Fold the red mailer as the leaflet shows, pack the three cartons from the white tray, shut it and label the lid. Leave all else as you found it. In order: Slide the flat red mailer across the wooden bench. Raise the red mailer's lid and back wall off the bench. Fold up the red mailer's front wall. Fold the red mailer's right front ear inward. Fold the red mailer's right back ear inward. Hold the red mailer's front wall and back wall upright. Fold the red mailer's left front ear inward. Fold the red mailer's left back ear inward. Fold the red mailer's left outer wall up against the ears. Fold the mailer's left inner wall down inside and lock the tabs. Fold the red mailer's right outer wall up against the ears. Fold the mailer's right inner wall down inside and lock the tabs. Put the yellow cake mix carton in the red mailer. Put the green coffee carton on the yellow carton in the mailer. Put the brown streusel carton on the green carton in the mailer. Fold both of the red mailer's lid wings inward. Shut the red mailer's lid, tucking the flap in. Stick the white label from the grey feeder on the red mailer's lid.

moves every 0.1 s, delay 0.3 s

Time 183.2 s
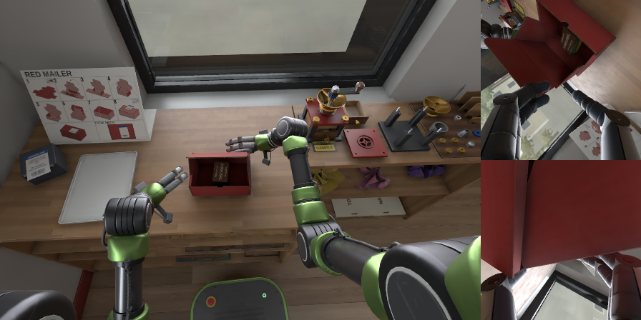C556 R494682380407537501464413466067t500457646i512542646m488541646e549653288 L452655337535544583433573489034t500526646i512475647m488476647e442656215

L543488501502475476500
L551488503501475476500
L558488506502475476500
L563489508502475476500
L553491506501481481500
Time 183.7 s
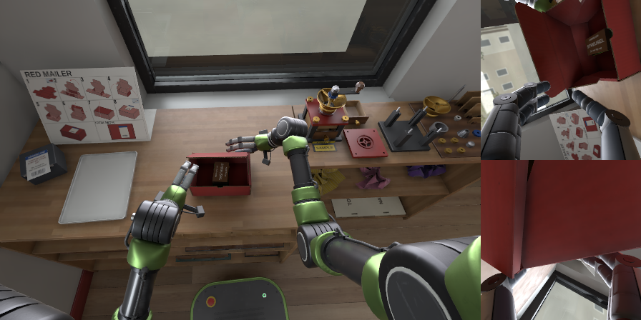C556 R494682380407537501464413466067t500457646i512542646m488541646e549653288 L467650337514533593470591472034t500526646i512475647m488476647e433657221

L532494502500489488500
L512497499500496495500
hold
hold
hold
